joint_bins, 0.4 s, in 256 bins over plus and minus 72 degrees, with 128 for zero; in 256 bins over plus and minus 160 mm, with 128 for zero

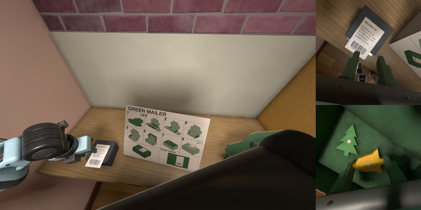R joints 121 130 -135 117 69 -64 -40, 147 -549 35, 13 8 -99, 56 -83 0, 58. L joints 76 52 -72 130 61 -89 75, 393 193 188, 28 -7 -96, 0 -100 7, 36. Torso joints 502. Base. Camera 114 -26 634, 71 -23 -67, -30 -95 0

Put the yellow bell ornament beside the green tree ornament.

131 127 122 124 126 132 128 129 128 128 128 128 128 128 128 83 128 128 128 128
